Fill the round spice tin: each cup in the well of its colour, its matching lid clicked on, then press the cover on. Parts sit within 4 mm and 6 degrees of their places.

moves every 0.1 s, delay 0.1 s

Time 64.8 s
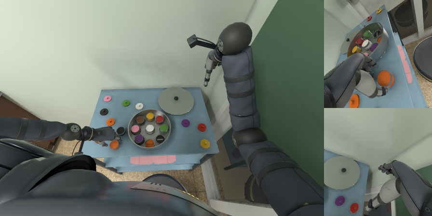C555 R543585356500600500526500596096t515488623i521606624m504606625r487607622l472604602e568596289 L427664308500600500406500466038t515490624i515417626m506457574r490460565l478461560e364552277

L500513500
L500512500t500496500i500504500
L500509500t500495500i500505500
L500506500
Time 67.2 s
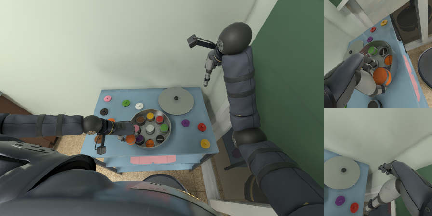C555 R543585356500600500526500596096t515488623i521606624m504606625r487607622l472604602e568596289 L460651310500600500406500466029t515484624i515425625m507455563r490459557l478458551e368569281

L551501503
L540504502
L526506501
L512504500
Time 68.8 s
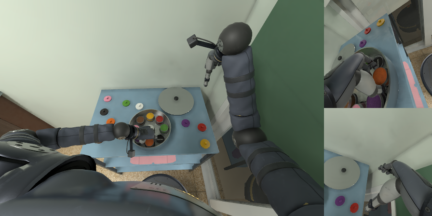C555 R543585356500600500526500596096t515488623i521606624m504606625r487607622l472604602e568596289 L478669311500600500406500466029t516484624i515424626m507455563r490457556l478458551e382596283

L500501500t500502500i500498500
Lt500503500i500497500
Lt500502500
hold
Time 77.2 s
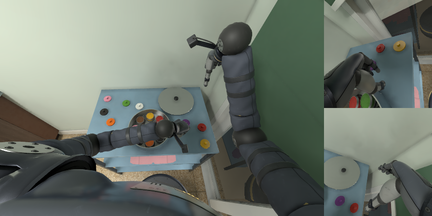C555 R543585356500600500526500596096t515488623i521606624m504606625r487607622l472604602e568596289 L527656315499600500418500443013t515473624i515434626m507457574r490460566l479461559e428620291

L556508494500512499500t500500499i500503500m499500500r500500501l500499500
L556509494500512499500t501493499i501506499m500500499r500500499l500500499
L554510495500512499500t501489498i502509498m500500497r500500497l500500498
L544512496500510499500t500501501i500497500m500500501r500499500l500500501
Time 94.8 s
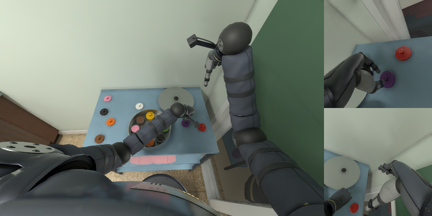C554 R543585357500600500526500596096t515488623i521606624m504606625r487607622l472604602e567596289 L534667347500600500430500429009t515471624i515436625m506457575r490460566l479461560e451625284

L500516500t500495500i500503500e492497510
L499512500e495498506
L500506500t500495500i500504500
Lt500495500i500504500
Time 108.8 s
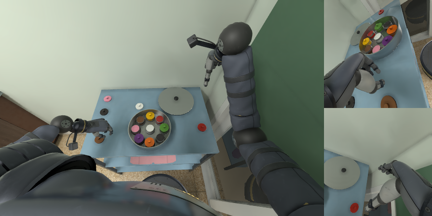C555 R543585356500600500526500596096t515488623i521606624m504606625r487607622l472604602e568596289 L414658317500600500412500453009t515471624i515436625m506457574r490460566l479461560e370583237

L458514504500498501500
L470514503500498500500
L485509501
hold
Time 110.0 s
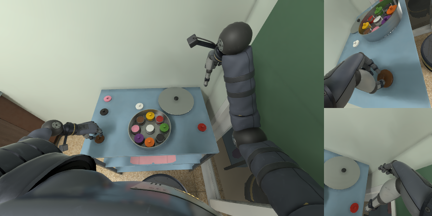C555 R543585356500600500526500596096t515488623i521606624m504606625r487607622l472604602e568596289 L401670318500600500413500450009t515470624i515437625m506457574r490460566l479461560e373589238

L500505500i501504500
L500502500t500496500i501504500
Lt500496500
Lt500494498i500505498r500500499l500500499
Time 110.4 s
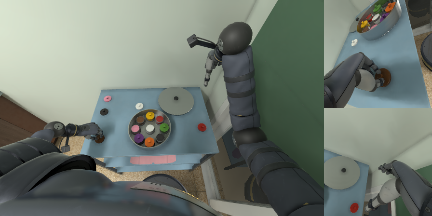C554 R543585356500600500526500596096t515488623i521606624m504606625r487607622l472604602e568596289 L400672318500600500413500450003t515466625i516440626m506457574r490460566l479461560e373590238

Lt501483494i502516494m500500497r500500497l500500498
Lt503473488i504526488l501500497
Lt504472487i506527487m500500497r500500497
L501498501t504471487i505528487m500500497r500500497l501499497
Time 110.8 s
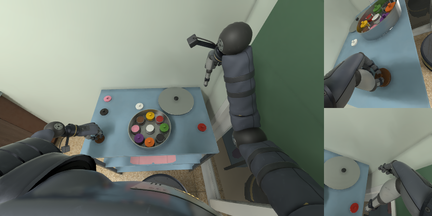C555 R543585356500600500526500596096t515488623i521606624m504606625r487607622l472604602e568596289 L400672318500600500413500450000t515464624i517441625m506457571r490460563l479461557e373590238

L508488504i504528486m500500497r500500497
L518477509500498500500m500500497r500500497l500500498
L531474515500491500500m500500497r500500497l500500498
L541477519499485500500
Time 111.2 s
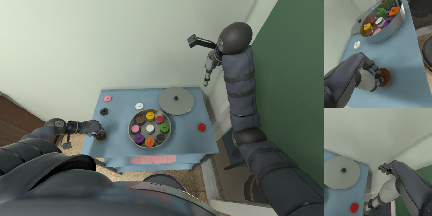C555 R543585356500600500526500596096t515488623i521606624m504606625r487607622l472604602e568596289 L408665322500600500416500445000t514464624i517441625m506456567r490460560l479460554e371587240

L547481522500482500500t505472487m500500497r500499497l500499498
L549484523500481500500
L549486523500480500500
L549487524500480500500m500499498r499499499l500499499
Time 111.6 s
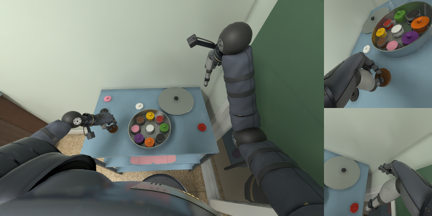C555 R543585356500600500526500596096t515488623i521606624m504606625r487607622l472604602e568596289 L428658331499600499434499425000t515464624i517441625m507456565r490459557l479460552e374594246

L549487524501480500500e540551515
L549488524501480500500
L550492524500480500500t506472487m500499499r500499499l500499499
L548496524500481500500
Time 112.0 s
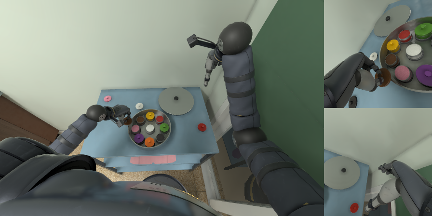C554 R543585356500600500526500596096t515488623i521606624m504606625r487607622l472604602e568596289 L449653342500600499458499409000t515464624i517441625m507455563r490458557l478458551e393614255

L537503519501484500500
L525509512501489500500
L512509505500494500500
hold
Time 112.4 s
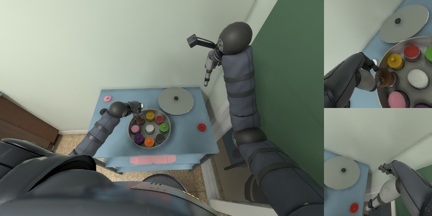C555 R543585356500600500526500596096t515488623i521606624m504606625r487607622l472604602e567596289 L460655348500600499474499403001t516464624i517441625m507455563r490457556l478458551e408623260

hold
hold
L499508499501500500500
L499515498
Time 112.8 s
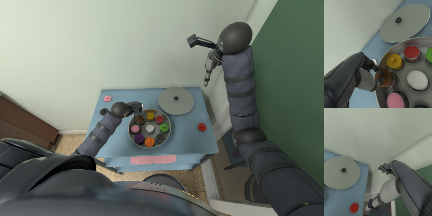C555 R543585356500600500526500596096t515488623i521606624m504606625r487607622l472604602e568596289 L460657348500600500474500403001t516464624i517441625m507455563r490457556l478458551e409623260

L500518498
L500516499
L500514500
L500513500t504478491i503521491
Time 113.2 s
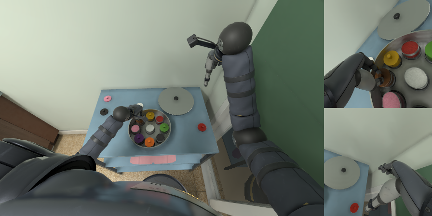C555 R543585356500600500526500596096t515488623i521606624m504606625r487607622l472604602e568596289 L460664347500600500474500403001t516464624i517441625m507455563r490457556l478458551e409624257

L500512500t502492498i501507498
L499515499t500501500i500499500
L499516499t500502500i499497500
Lt500503500i499496500
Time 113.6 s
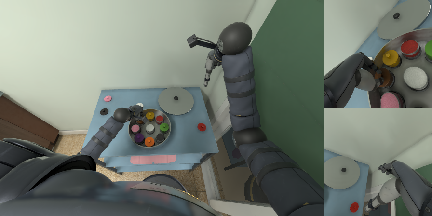C554 R543585357500600500526500596096t515488623i521606624m504606625r487607622l472604602e567596291 L460664349500600502474502403002t515465623i517441625m507455563r490457556l478458551e409624259

Lt500505500i499495500
Lt501511501i499490501m500502504r500500503l501502502
Lt501512502i498488502m500501504r500501504l500501503
L498512499t501513503i498486503m500501508r500502507l500501504
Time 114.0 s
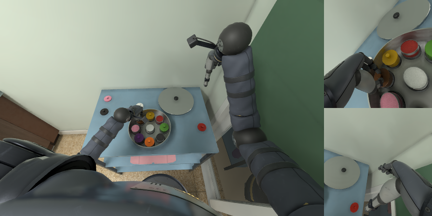C554 R543585357500600500526500596096t515488623i521606624m504606625r487607622l472604602e567596290 L460665349501600501474501403003t515466622i517440623m507456565r490458558l478459553e410624258

L498502499t501515504i497484503m500500507r500501504l500501503
L498491500t501516504i497483503r500500504l501503504
L494482504t500513502i497486501m500501503r500500502l501502503
L488476510t499500500i499500500m500500502r500500502l501500504
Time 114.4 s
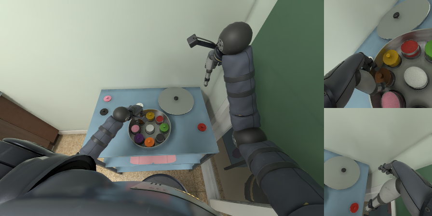C555 R543585356500600500526500596096t515488623i521606624m504606625r487607622l472604602e568596289 L459661348500600500474500403027t516481626i514423626m507456572r490459564l479462557e409623258

L476480517500498500500t500494499i501507500r500500502l501500502
L465487524500495500500t500489499i502506500r500501502l500500502
L460494529500494500500i501508499
L459499531500494500500t499497499
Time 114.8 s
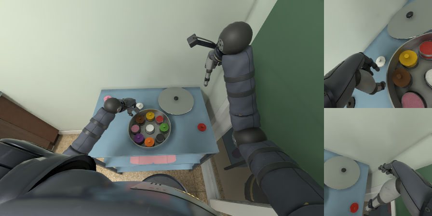C554 R543585357500600500526500596096t515488623i521606624m504606625r487607622l472604602e568596290 L446655357500600500480500402015t515473625i515430626m507456574r490460566l479461560e403620264

L458502531500494500500t500494498i501511498r500500499l500499499
L459503530500493500500t500499500i500503500r500499500l500499500
L459504530500493500500t501493498i501506498r500500499l500500499
L459505530500494500500t501483495i502515495m500500497r500500497l501500498
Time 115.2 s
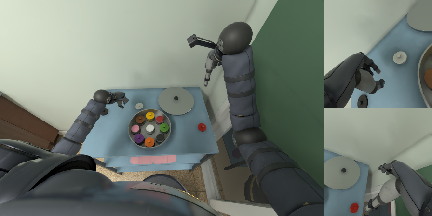C554 R543585356500600500526500596096t515488623i521606624m504606625r487607622l472604602e568596289 L429656370500600499489499401008t515469624i516437625m507456574r490460566l478461559e399616271

L459505530501494501500t500498500i500502500m499500500r500501500l501500500
L458504530501494501500t501493498i501507498m500500498r500500499l501500499
L459505529500493500500t499511503i498490503m500500502r500500502l500500502
L459505529500493500500l500500501
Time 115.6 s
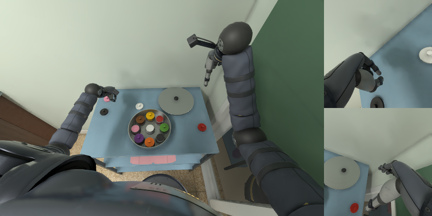C555 R543585356500600500526500596096t515488623i521606624m504606625r487607622l472604602e568596289 L411658383500600499498499400000t516462622i517444623m507456572r490460565l479461558e398612280

L460506530501494500500
L462508528501494501500
L470510522500495501500
L479510515500496501500
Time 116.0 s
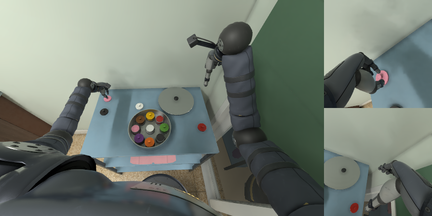C555 R543585356500600500526500596096t515488623i521606624m504606625r487607622l472604602e568596289 L395662394500600499507499400009t515470624i515436625m507456574r490460566l479461560e399608291

L489506508
hold
hold
hold
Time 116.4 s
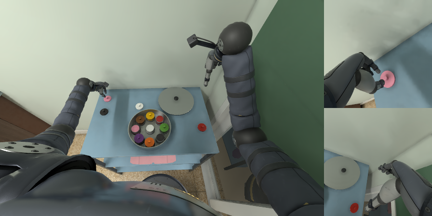C555 R543585356500600500526500596096t515488623i521606624m504606625r487607622l472604602e568596289 L392663396500600500509500400009t515471624i515436625m507456574r490460566l479461560e400607293

L500509500
L500517501
L501519501
L501516501t500496500i500503500
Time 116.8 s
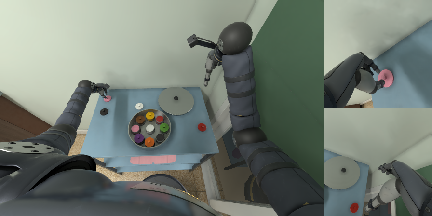C555 R543585356500600500526500596096t515488623i521606624m504606625r487607622l472604602e568596289 L392669397500600500509500400009t515471624i515436625m507456574r490460566l479461560e402607294

L500511499
L499506499t500496500i500504500
L500502500501500500500t500496500i500504500
hold
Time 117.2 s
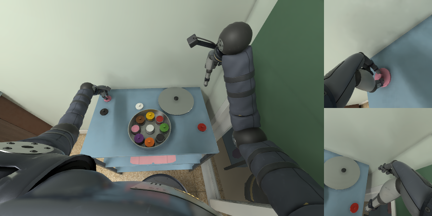C555 R543585356500600500526500596096t515488623i521606624m504606625r487607622l472604602e568596289 L392672397500600500509500400004t515467624i516440625m507456574r490460566l479461560e403608295

Lt501496499i501504499
Lt502485494i503515494m500500498r500500498l500500498
Lt503475489i505525488m500500497r500500497
Lt503472487i505527486m500500497l501500497
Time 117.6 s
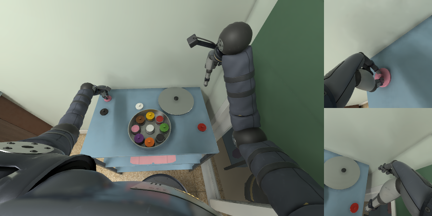C555 R543585356500600500526500596096t515488623i521606624m504606625r487607622l472604602e568596289 L392672397500600500509500400001t515465624i516442625m507456572r490460564l479461558e403608295

L501498498t503472488i505527487m500500497r500500497
L506488493m500500497r500500497l501499497
L513478486m500500497
L523476475m500500497r500500497l500500498
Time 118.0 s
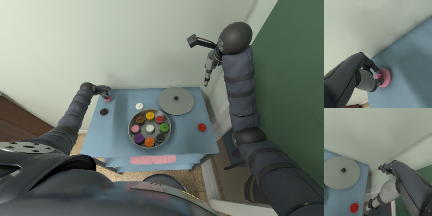C555 R543585356500600500526500596096t515488623i521606624m504606625r487607622l472604602e568596289 L395667394500600500509500400000t515464624i516442625m507456569r490460561l479460555e401609290

L531481466m500500497l500500498
L536486462m500500497r500499497l500500498
L537489462
L537491462m500500497l500499498
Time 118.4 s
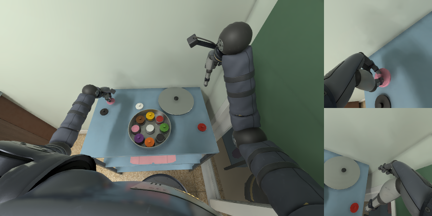C554 R543585357500600500526500596096t515488623i521606624m504606625r487607622l472604602e568596289 L409661379499600501509501400000t515464624i516442625m507456566r490459558l479460553e398615275

L538493461
L538494460m500499498r499499499
L538494460
L538493461
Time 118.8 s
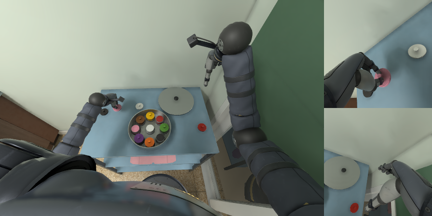C555 R543585356500600500526500596096t515488623i521606624m504606625r487607622l472604602e568596289 L425658362500600501509501400001t515464624i516442625m507455563r490459557l479459551e401619262

L538493462r500499499l500499499
L537494462
L537494461
L537495461
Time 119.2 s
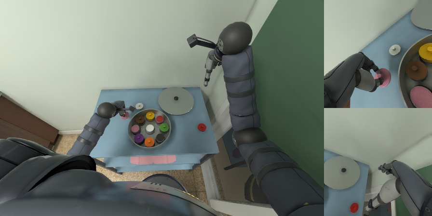C555 R543585356500600500526500596096t515488623i521606624m504606625r487607622l472604602e568596289 L441655346500600501509501400001t515464624i516442625m507455563r490458556l478458551e407623251

L536497462
L529501469
L521504478
L511504489
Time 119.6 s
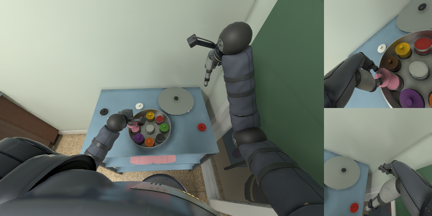C554 R543585357500600500526500596096t515488623i521606624m504606625r487607622l472604602e567596290 L453655333500600500509501400001t515464624i516442625m507455563r490458556l478458550e414625242

L504502497
hold
hold
L500508499
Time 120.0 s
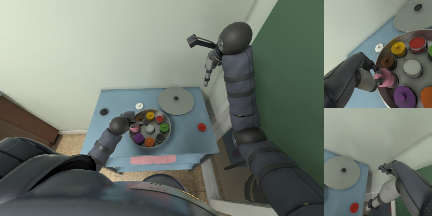C555 R543585356500600500526500596096t515488623i521606624m504606625r487607622l472604602e568596289 L455655332500600500509500400001t515464624i516442625m507455563r490458556l478458550e415625241

L500516498
L500519498
L500517500
L500514500
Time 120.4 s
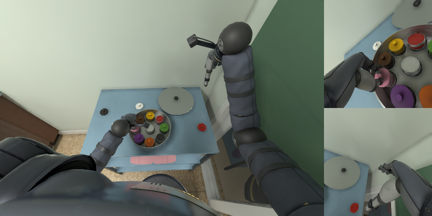C554 R543585356500600500526500596096t515488623i521606624m504606625r487607622l472604602e568596289 L455662332500600500509500400001t515464624i516442625m507455563r490458556l478458550e415625239

L500512500t503479492i504521491r500499500
L500512499t501493498i501507498r500499500
L500515499t500501500i500499500r500501500
L500515499t500502500i500498500r500501500
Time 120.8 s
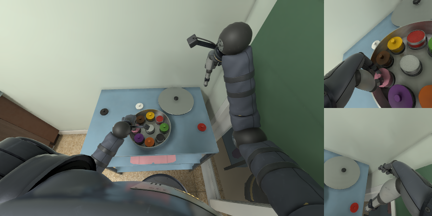C554 R543585357500600500526500596096t515488623i521606624m504606625r487607622l472604602e567596290 L454664333500600502508502400002t514465623i516442625m507455563r490457556l478458550e415625239

Lt501504500i500496500
Lt501505500i500495500
L500514499t501510501i499490501m500502503r500500503l501502502
Lt501511502i499488502m500501503r500501503l501502505
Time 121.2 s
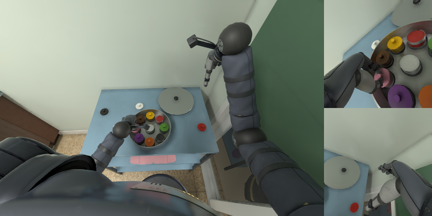C554 R543585357500600500526500596096t515488623i521606624m504606625r487607622l472604602e568596290 L455665333500600501509501400003t515466622i516441623m507455563r490458557l478459551e415625239

L500511499t501513503i499486503m499501507r500501507
L500502499t501514504i498484503l500501506
L499491500t501516504i498483503
L492481504t501513503i498486502m500500502r500500502l500500504
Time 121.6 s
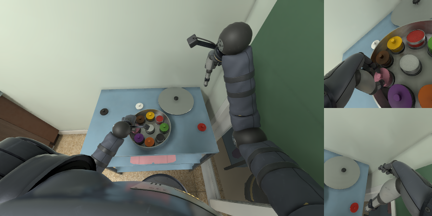C554 R543585356500600500526500596096t515488623i521606624m504606625r487607622l472604602e568596289 L454663332500600500509500400021t515478625i515427626m506456570r490459563l479461558e415625238

L484475510t500501500i500500501m500500502r500500502
L470480517t499494499i500507499m500500502
L458489524t500489499i501508499m500500503r500500502
L451497529t500495499i501506499
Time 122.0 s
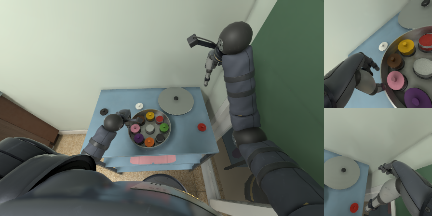C554 R543585357500600500526500596096t515488623i521606624m504606625r487607622l472604602e567596290 L443655339500600500509500400019t515476625i515429626m506457572r490459565l478461560e407622244

L450502530t500491498i501510498m500500501r500501500l500500499e471486517
L450504529t500497500i500503500m500500501r500501500l500501500e473485516
L451505528t499500500i500502500e477486516
L452506528t501491498i501509498m500500499r500500499l501500499
